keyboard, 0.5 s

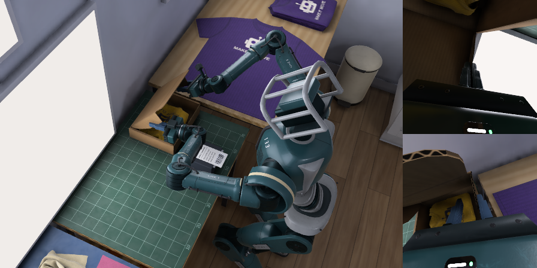R -4 1413 1348, -73 54 42, 52 3 86, 33. L -121 1436 1146, -93 11 35, -35 6 -94, 2. Base. Camera 1579, 5 79 61, 100 -6 0

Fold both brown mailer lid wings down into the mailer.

R> d1 f6 s5 j1 x1 L> d4 f5 s2 x2
